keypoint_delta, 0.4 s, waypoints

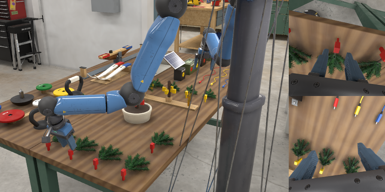R 374 602 1902, -9 99 10, 99 9 -4, 94. L -328 687 1111, 18 94 29, -86 0 51, 39. Base. Camera 763, 0 39 92, 100 1 0

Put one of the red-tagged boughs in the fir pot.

R500499500 L503515502499499500499499500 B500500500
